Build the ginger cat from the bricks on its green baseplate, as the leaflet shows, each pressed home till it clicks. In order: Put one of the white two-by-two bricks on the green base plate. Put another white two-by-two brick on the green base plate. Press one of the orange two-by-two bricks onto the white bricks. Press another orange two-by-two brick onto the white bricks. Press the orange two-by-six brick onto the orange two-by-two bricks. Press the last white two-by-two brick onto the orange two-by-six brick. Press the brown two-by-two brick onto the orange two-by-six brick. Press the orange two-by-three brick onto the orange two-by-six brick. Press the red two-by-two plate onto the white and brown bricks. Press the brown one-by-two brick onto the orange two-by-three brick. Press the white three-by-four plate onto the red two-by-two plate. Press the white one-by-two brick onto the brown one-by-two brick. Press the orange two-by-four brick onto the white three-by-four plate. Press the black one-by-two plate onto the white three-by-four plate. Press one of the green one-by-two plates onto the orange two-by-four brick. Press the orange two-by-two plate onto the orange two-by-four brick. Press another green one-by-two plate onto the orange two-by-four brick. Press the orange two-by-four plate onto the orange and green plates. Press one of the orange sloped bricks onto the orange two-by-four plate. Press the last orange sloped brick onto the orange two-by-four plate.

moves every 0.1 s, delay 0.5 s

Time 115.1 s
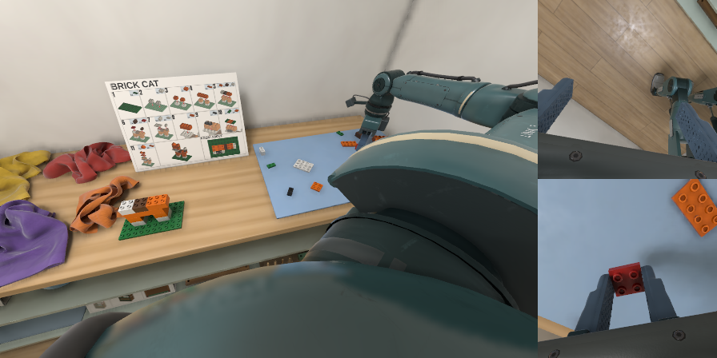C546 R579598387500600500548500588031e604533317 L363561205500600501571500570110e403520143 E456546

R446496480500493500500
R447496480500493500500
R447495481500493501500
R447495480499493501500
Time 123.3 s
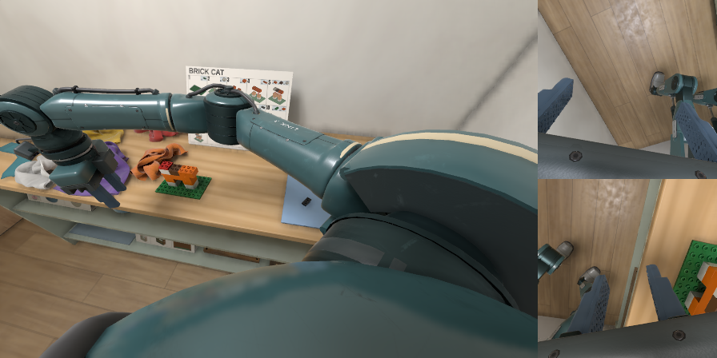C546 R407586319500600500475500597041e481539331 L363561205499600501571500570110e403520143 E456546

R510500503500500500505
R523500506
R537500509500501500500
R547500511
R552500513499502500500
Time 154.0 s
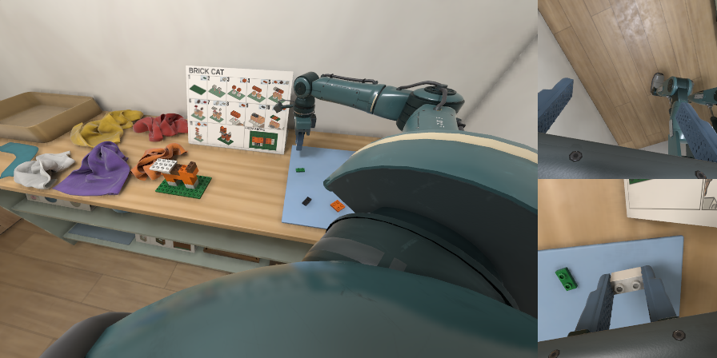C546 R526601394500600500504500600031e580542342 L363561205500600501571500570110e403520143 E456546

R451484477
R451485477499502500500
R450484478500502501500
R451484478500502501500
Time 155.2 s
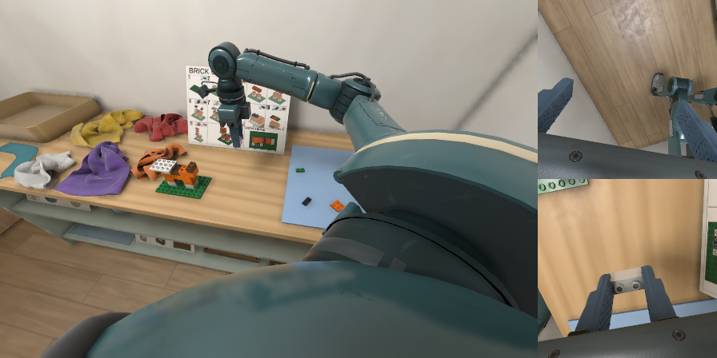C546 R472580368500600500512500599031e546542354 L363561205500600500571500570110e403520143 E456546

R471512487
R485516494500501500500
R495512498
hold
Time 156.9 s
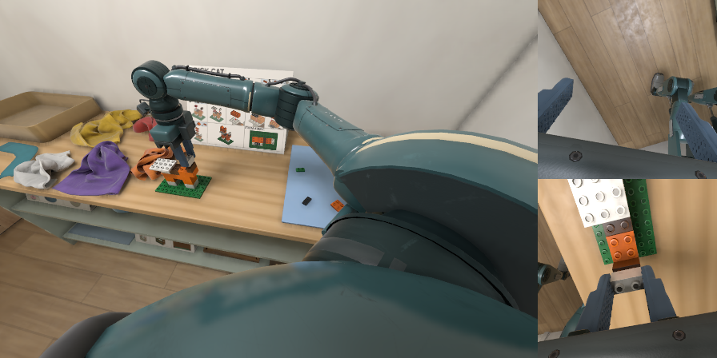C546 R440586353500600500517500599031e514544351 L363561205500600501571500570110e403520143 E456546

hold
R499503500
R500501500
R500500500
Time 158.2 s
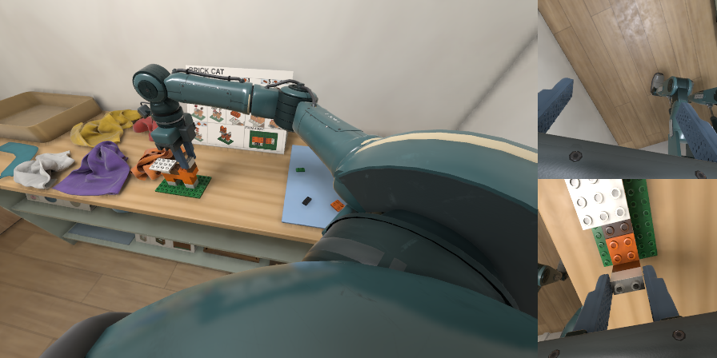C546 R440587353500600500517500599039e513544350 L363561205500600501571500570110e403520143 E456546

R503480500500500500505
R517476501500501500500e516488505
R533480502e532492508
R547488502500502500500e544498509
R554497502500503500500e553502507
R557501502499503500500e556501504
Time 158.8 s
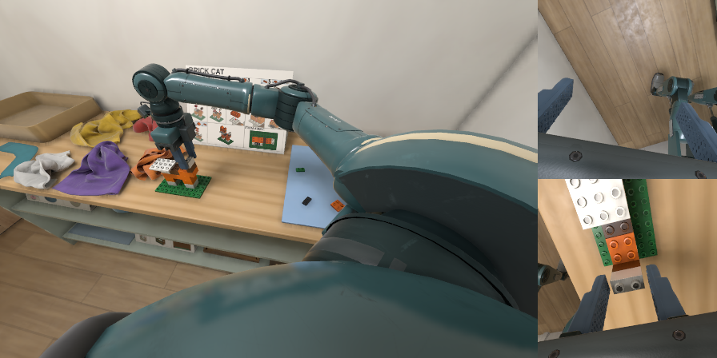C546 R440586353500600500517500599041e513544350 L363561205500600500571500570110e403520143 E456546

R556501502499503500500
R556502501
R557503502500502499500
R557505502500503499500
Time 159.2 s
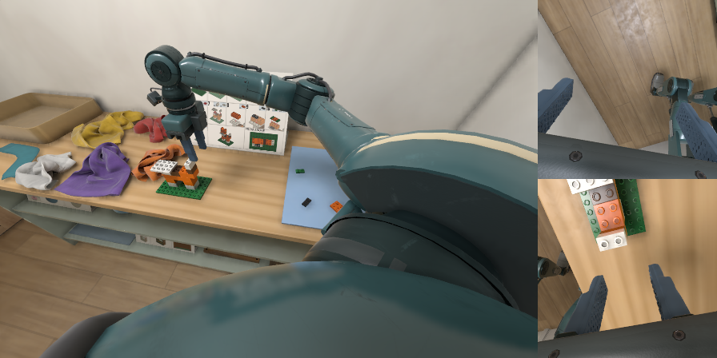C546 R452579354500600500519500598046e525542353 L363562205500600501571500570110e403520143 E456546

R557506502499503500500
R557507502499503500500
R556506502
R556506502500502499500
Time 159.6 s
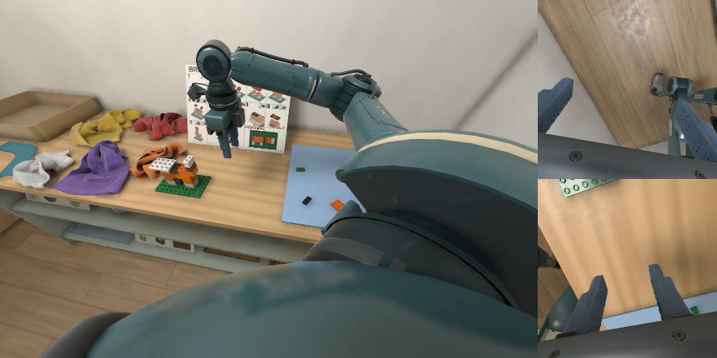C546 R476578355499600500523500597046e549541354 L363560205500600501571500570110e403520143 E456546

R556507502500503499500
R557507502500503499500
R557506502500503500500
R556506502500503500500
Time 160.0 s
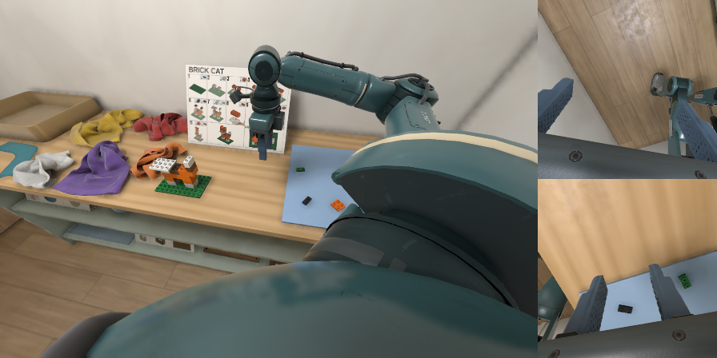C546 R500580356499600500527500596046e573540346 L363560205500600501571500570110e403520143 E456546

R556507501
R556507502500502499500
R556506502500503500500
R556506502500503500500e515493462
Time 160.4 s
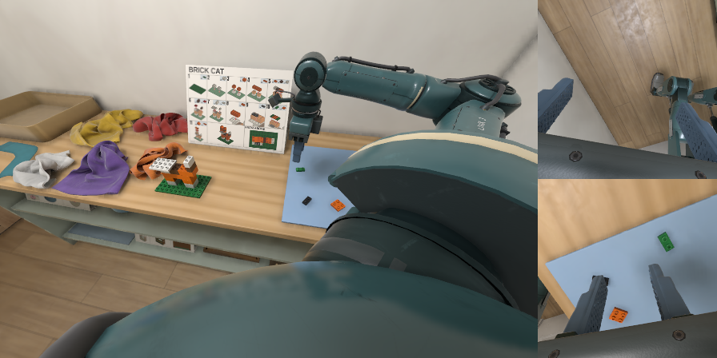C546 R524583357500600500530500595046e593536331 L363560205500600501571500570110e403520143 E456546

R556506501500503499500e512498466
R556507502500503499500
R557507502500503500500
R556506502500503500500
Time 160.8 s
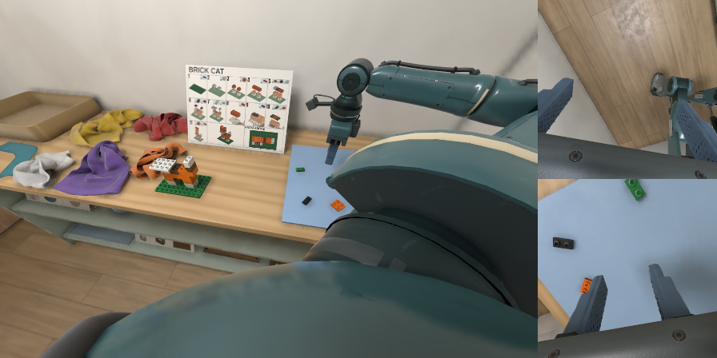C546 R547586358500600500533500594046e606530312 L363560205500600501571500570110e403520143 E456546

R557506501
R556507501500502499500
R556507501500503499500e502504489
R556506502500503499500
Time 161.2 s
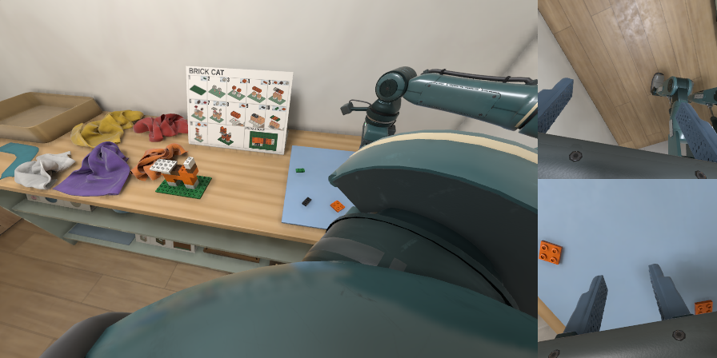C546 R571590359500600500538500593046e612529297 L363561205500600500571500570110e403520143 E456546

R556506502500503499500
R555506502500503499500
R556507502
R556507502500502500500
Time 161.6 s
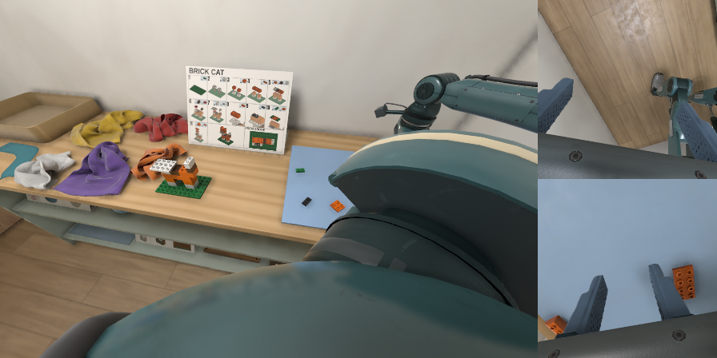C546 R595593360499600500541500591046e614527288 L363561205500600501571500570110e403520143 E456546

R554507502500503500500
R550509502500503499500
R545512502
R531515502500501499500
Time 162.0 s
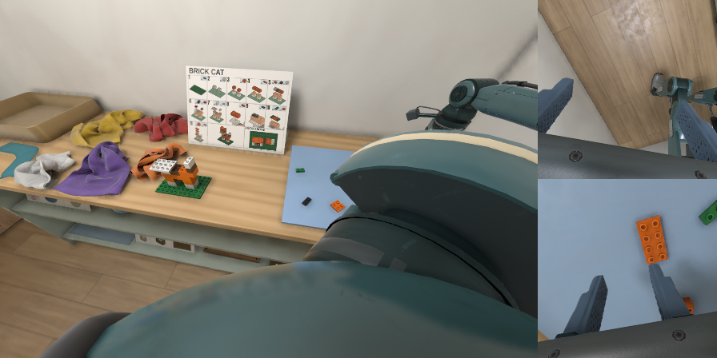C546 R619595361500600500545500589046e614529288 L363561205500600501571500570110e403520143 E456546

R518516502
R507511502
hold
hold
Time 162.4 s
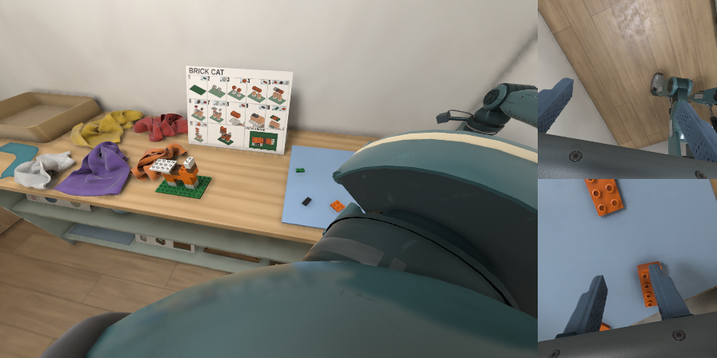C546 R642599362499600500548501588046e613533294 L363561205500600501571500570110e403520143 E456546

hold
R500508501
R500516501
R500516501
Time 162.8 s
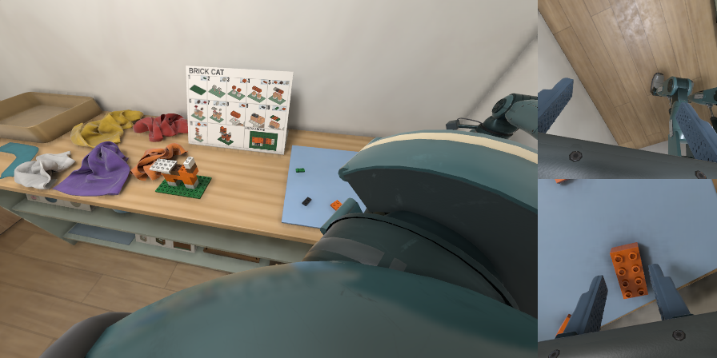C546 R651604363500600500549501587046e611537301 L363561205500600501571500570110e403520143 E456546

R500511500
R501506499
R500502500
hold
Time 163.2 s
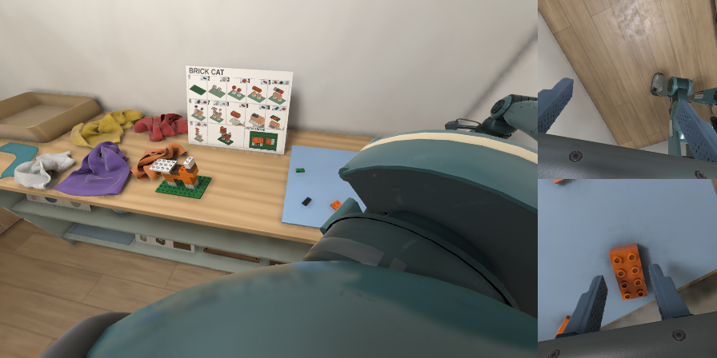C546 R651606363500600500549500587046e611538301 L363561205500600501571500570110e403520143 E456546

R500500500500500500460
R501500500500500500460
R500500500500500500460
hold
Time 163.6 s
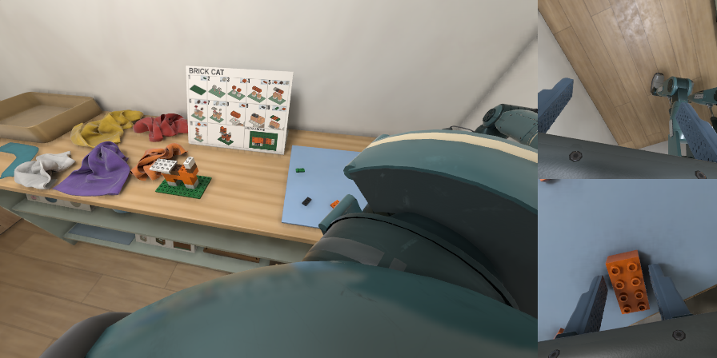C546 R651611363500600500549500587046e611540302 L363561205500600501571500570110e403520143 E456546

hold
hold
hold
hold
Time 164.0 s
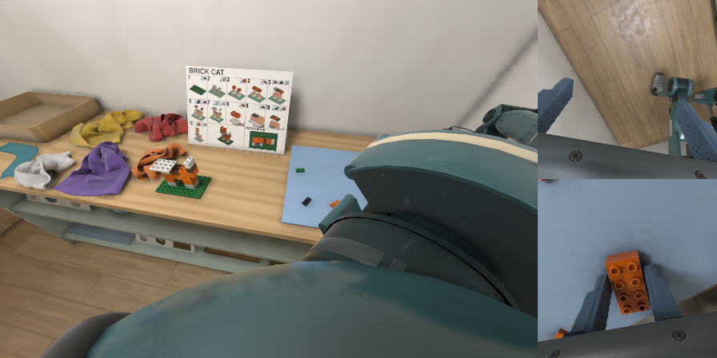C546 R652611363500600500549500587032e611540302 L363561205500600501571500570110e403520143 E456546

R500490500
R500481500
R500477500
R500480500
R500488500
hold
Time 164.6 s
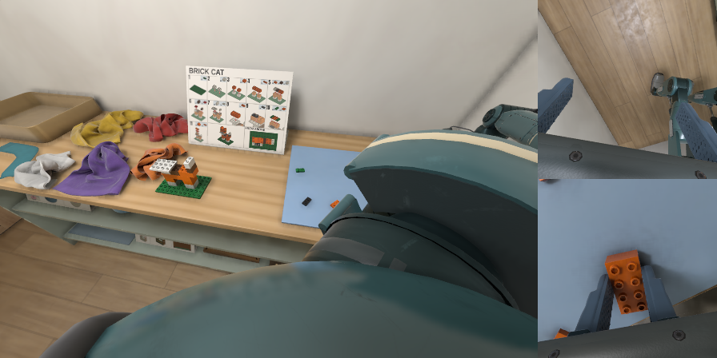C546 R651611363500600500549500587031e611540302 L363561205500600500571500570110e403520143 E456546

hold
hold
R495492500
R487485500500499500500
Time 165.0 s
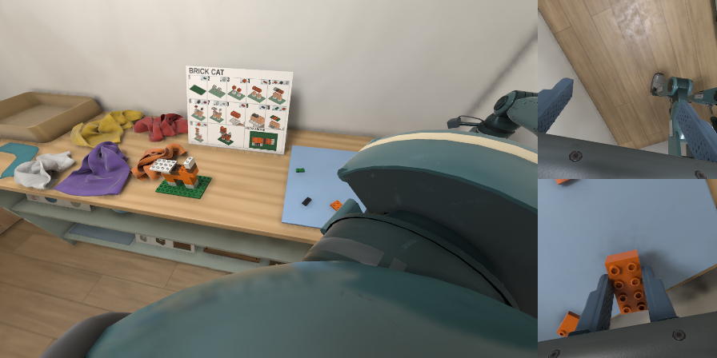C546 R651602363500600500549500587031e612537301 L363561205500600500571500570110e403520143 E456546

R471484499
R457488500500498500500
R448492500
R445494500500498501500
R444494499500497501500
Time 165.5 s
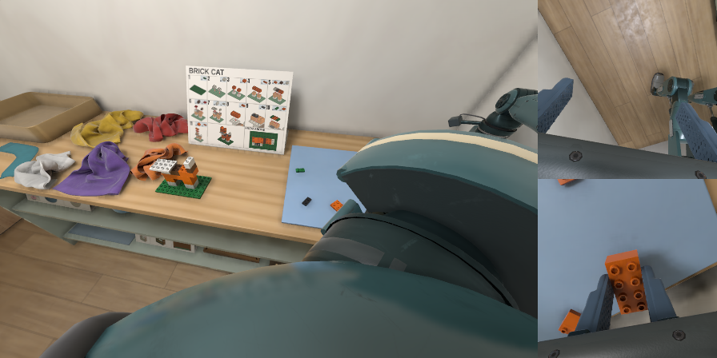C546 R651600363500600500549500587031e612535300 L363561205500600500571500570110e403520143 E456546

R444495499500497501500
R443495500500498501500
R444495500500498501500
R443495500500498501500
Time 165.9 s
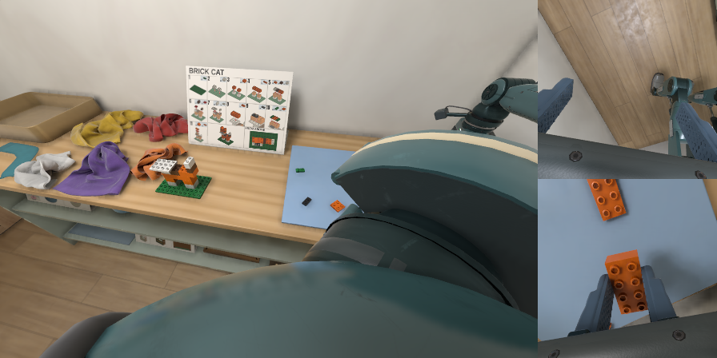C546 R635595363501600500547500588031e614530291 L363561205500600500571500570110e403520143 E456546

R443494500500498501500e499502509
R444494500500498501500
R443495500500497501500
R444495499499497501500
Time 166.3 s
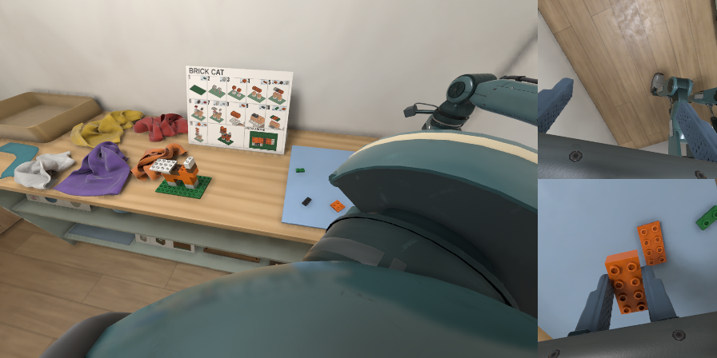C546 R611592362501600500543499590031e614527288 L363561205500600500571500570110e403520143 E456546

R445495499
R443495500500498500500
R443494500500497500500
R444494500500497501500
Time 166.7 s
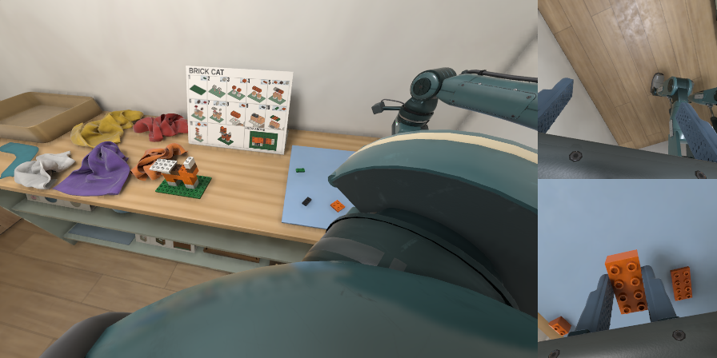C546 R587590362500600501541499591031e613527291 L363561205500600500571500570110e403520143 E456546

R445495499500498501500
R444495499500498500500
R444495500500498500500
R444495500500497501500
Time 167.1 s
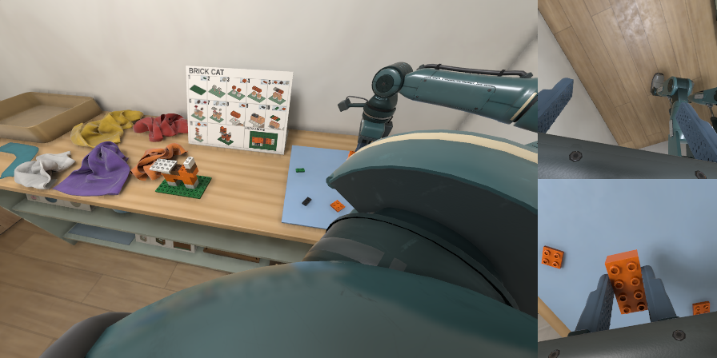C546 R563587361500600500537500593031e610527303 L363561205500600500571500570110e403520143 E456546

R445495499500497501500
R444494499
R443494499500498500500
R443494499500497500500e451512534
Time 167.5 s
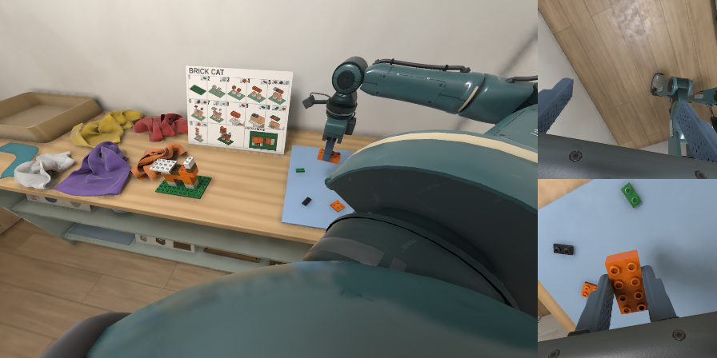C546 R539585360501600500534500594031e602531319 L363561205500600500571500570110e403520143 E456546

R444495500e448507529
R445494500500498501500e447504524
R444495499500497501500
R445495499
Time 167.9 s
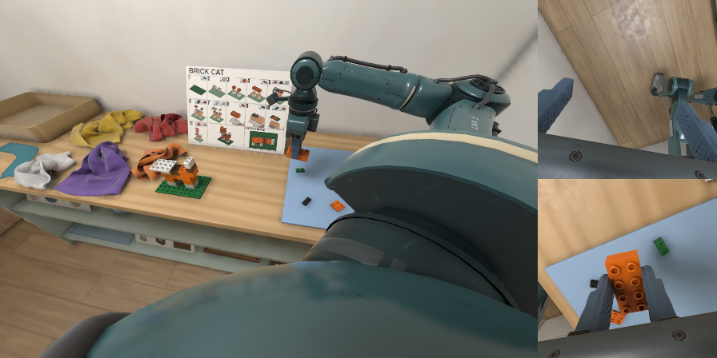C546 R516583360500600500531500595031e587538337 L363561205500600500571500570110e403520143 E456546

R445495499501498500500
R444495499501497500500
R444495499500497500500e445490503
R445496499500498501500e449486499 Le500499500
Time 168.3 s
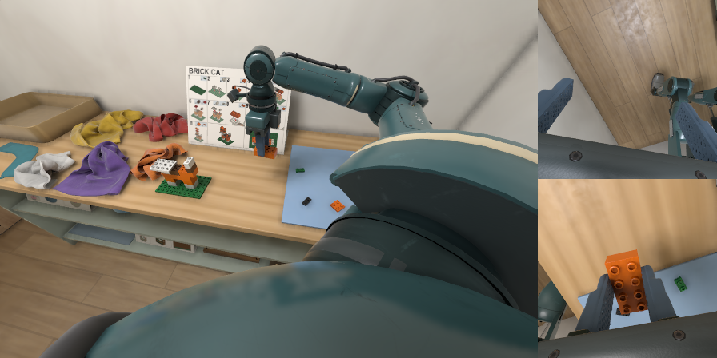C546 R492580359500600499528500596031e564542350 L363561205500600500571500570110e403520143 E456546

R444496500501498501500e447487495
R445498500501497501500
R445499500
R444500499500498501500
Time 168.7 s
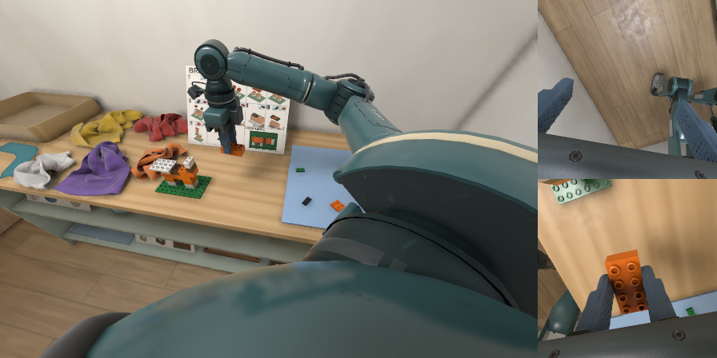C546 R468578358501600500524500597031e540543354 L363561205500600500571500570110e403520143 E456546

R445502499500497501500
R454509500
R465516501501498500500
R481521501
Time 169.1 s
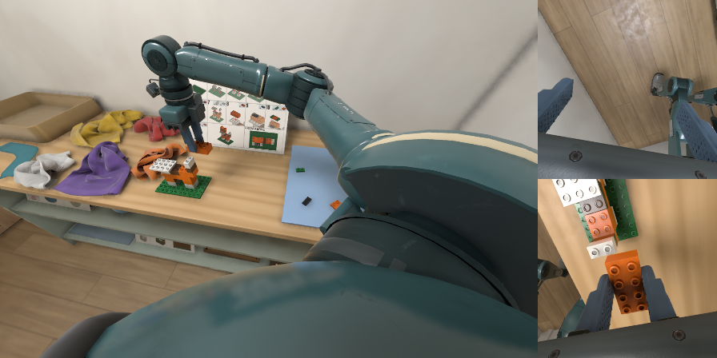C546 R445576358501600500521500598031e517538352 L363561205500600500571500570110e403520143 E456546

R493521501
R500514502
hold
hold
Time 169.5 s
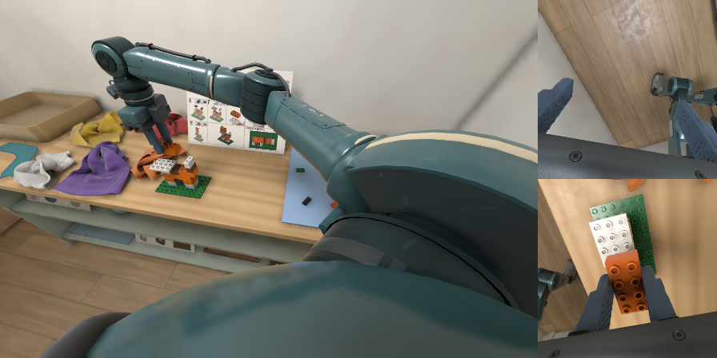C546 R422577357500600499518501598031e495536341 L363561205500600500571500570110e403520143 E456546

hold
R499502500
R498504500500501500500
R498505500
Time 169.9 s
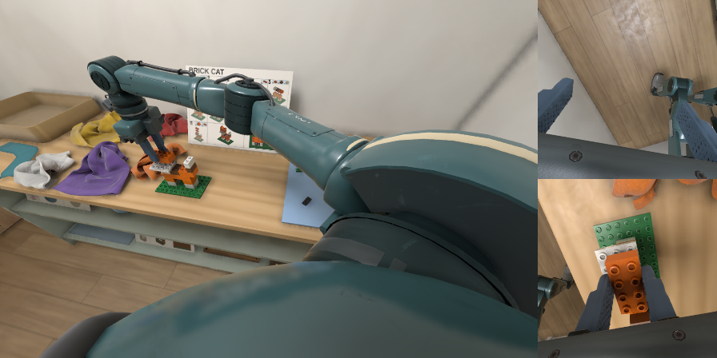C546 R417585357501600500516500599031e489538337 L363561205500600500571500570110e403520143 E456546

R499504500
R499503500
R499503501
R499506501
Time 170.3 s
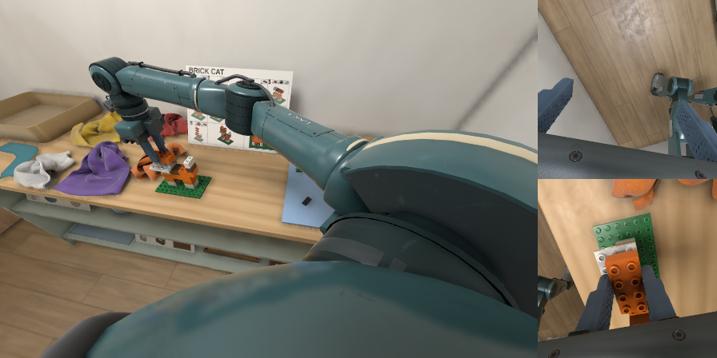C546 R417585357500600500517500599031e489539337 L363561205500600501571500570110e403520143 E456546

R500510500
R500514500
R500517500
R500517500
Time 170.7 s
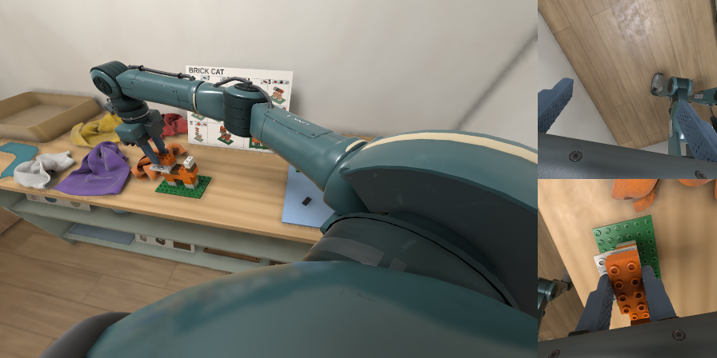C546 R416587357500600500517500599031e488539337 L363561205500600501571500570110e403520143 E456546

R500514500
R500508500
R500502500
R500500500
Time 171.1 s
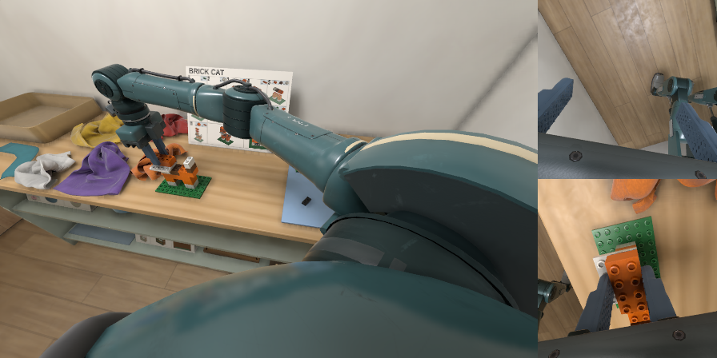C546 R416589358500600501517499599031e488540337 L363561205500600501571500570110e403520143 E456546

hold
hold
R500500500500500500515
R500500500500500500510
hold
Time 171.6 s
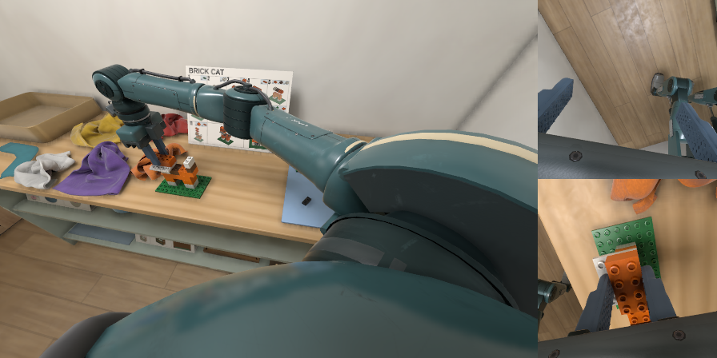C546 R416588357500600500517500599031e488540337 L363561205500600501571500570110e403520143 E456546

hold
hold
hold
R500489499
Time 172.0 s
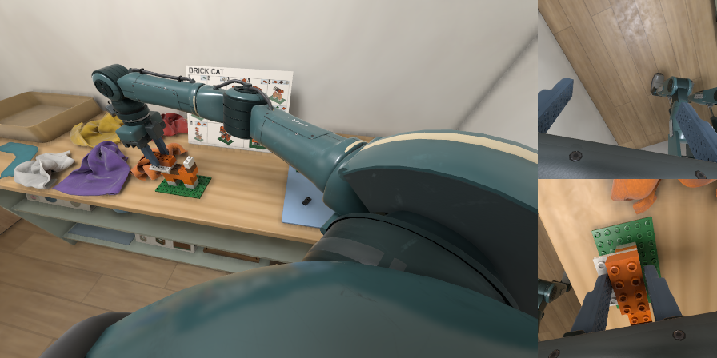C546 R416588357500600500517500599041e488540337 L363561205500600501571500570110e403520143 E456546

R502479499500500500505e502488503
R515474497500502500500e518487513
R530478495500504500500
R545486492499506500500
R553495490499507500500
R557501489499508500500
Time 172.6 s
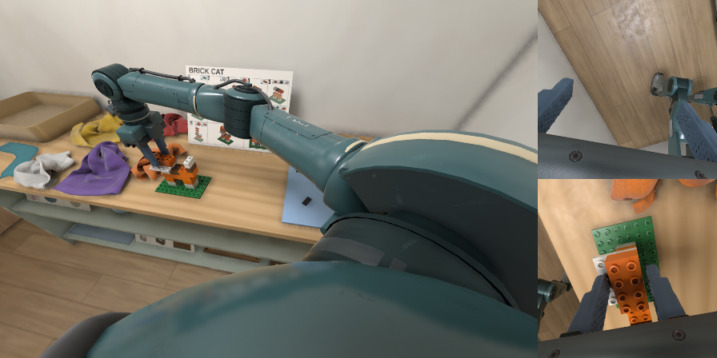C546 R416587357500600500517500598041e488540337 L363561205500600500571500570110e403520143 E456546

R558503489499508500500
R557505489499508499500e555506512
R557508489499508499500e556503508
R556511489499508499500
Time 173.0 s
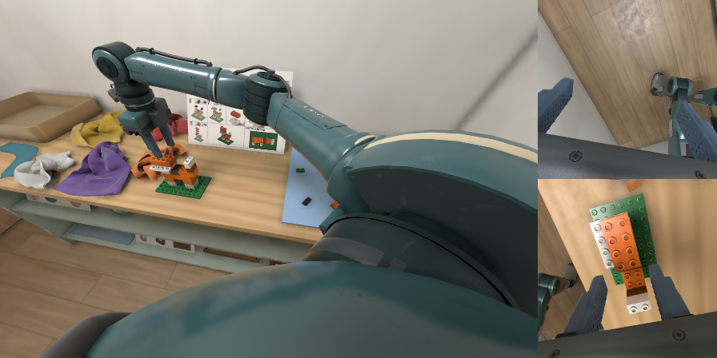C546 R427578355500600500522500598046e501537345 L363561205500600501571500570110e403520143 E456546

R556513489499507499500
R556513489500507500500
R556515489500508500500
R555515489499508499500
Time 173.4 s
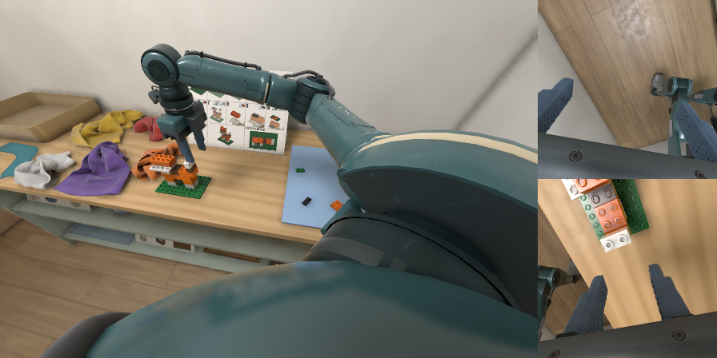C546 R451579351499600500533500594046e525541353 L363561205500600501571500570110e403520143 E456546

R555515489499507499500
R555515489500507500500
R556515489500507500500
R555515490499507499500
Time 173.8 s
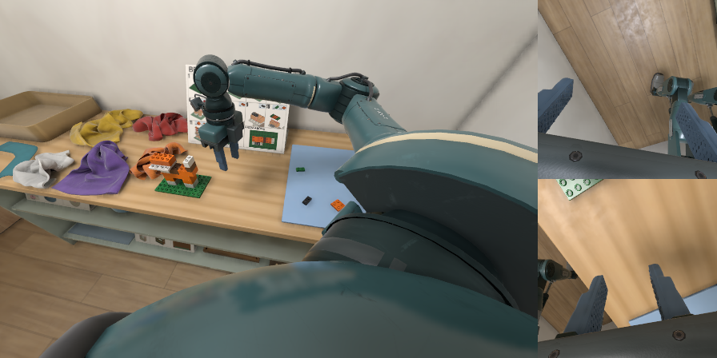C546 R475583347499600501543500590046e549542354 L363560205500600501571500570110e403520143 E456546

R554515490499507499500
R549517491500507500500
R543519491500506500500
R531520494500504500500
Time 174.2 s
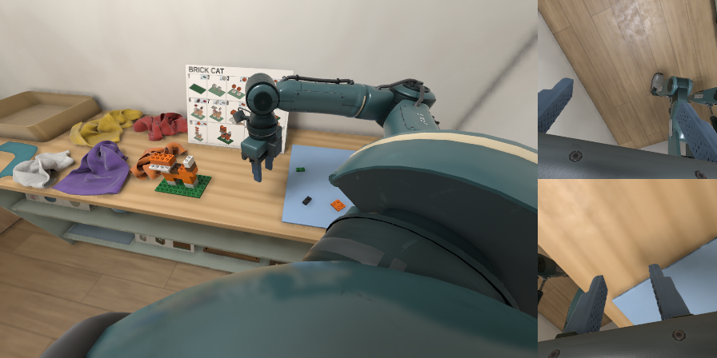C546 R499589342500600501553500585046e573542346 L363560205500600501571500570110e403520143 E456546

R518518497500502499500
R507511499
R502504500
hold
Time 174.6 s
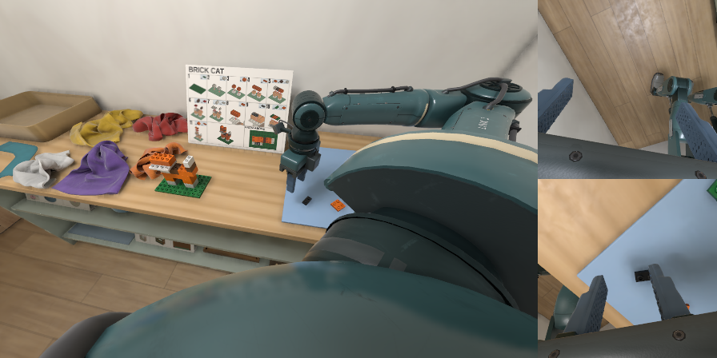C546 R521596338500600500561500579046e595535329 L363560205500600501571500570110e403520143 E456546

R500500500
R499501500
R498506499500501500500
R498512499500502500500
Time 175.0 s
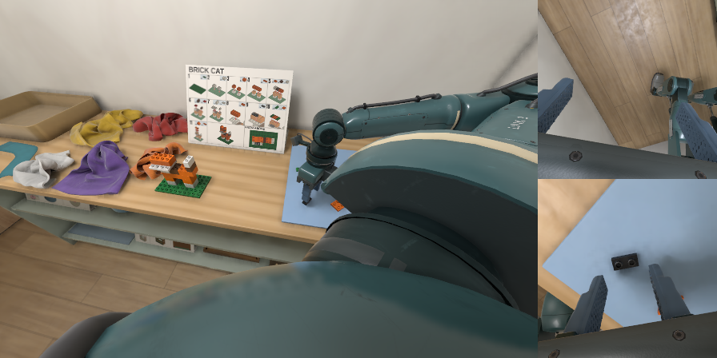C546 R530603337500600500565500576046e601531321 L363560205500600501571500570110e403520143 E456546

R499516500
R500515500
R500512500
R500508500
R500504500
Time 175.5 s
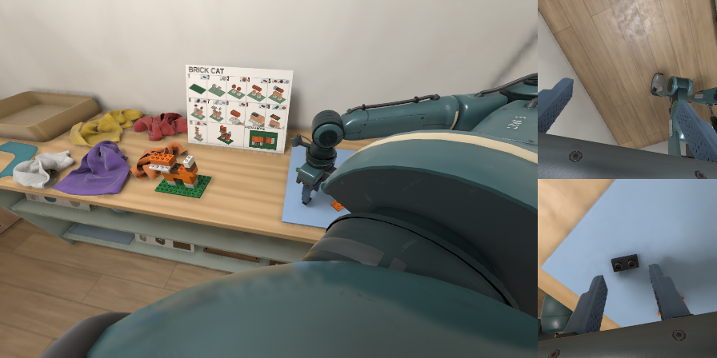C546 R530604336500600500565500576046e601531322 L363560205500600501571500570110e403520143 E456546

hold
hold
R500500500500500500460
R500500500500500500460
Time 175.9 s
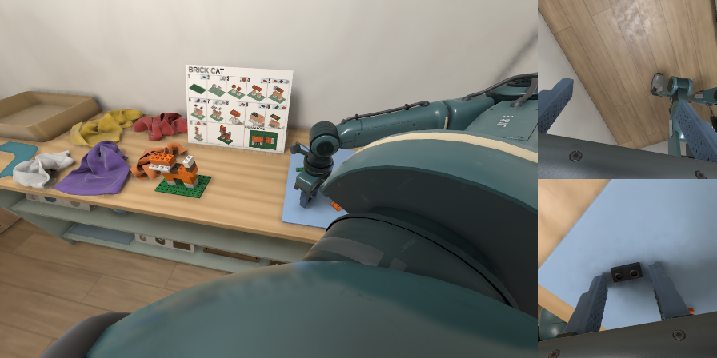C546 R529610336500600500566500575046e599532324 L363560205500600501571500570110e403520143 E456546

R500500500500500500460
R500500500500500500465
hold
hold
hold
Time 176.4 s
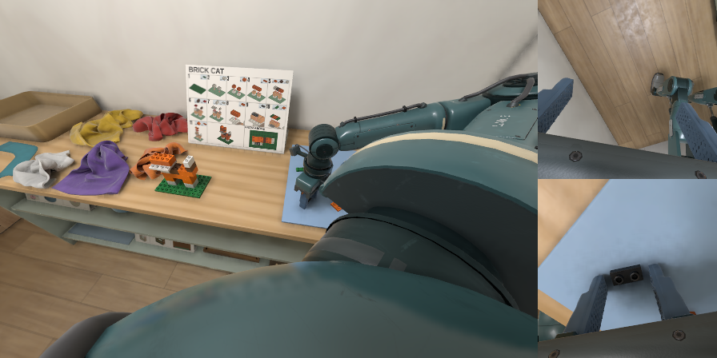C546 R529611336500600500566500575045e599532324 L363560205500600501571500570110e403520143 E456546

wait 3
R500490500
R500481500
R500477500
R500480500
R500488500
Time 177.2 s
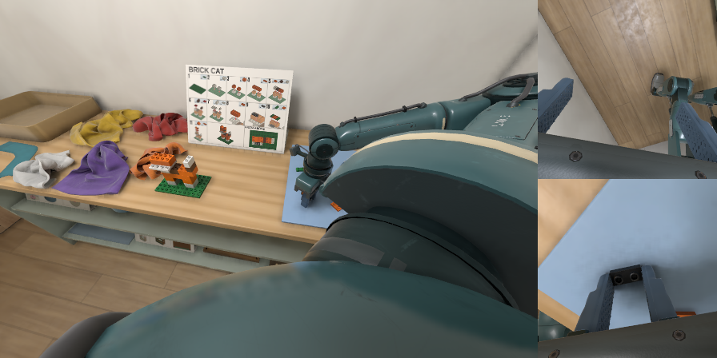C546 R529611336500600500566500575032e599532324 L363560205500600501571500570110e403520143 E456546

hold
R499499500
hold
R499499500
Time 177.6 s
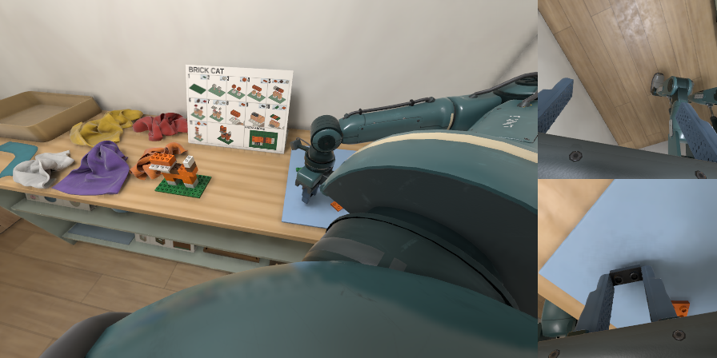C546 R529605336500600500566500575032e600531322 L363560205500600501571500570110e403520143 E456546

R496492500500501501500
R488484501500503501500
R473481503500507500500
R459482505499511499500
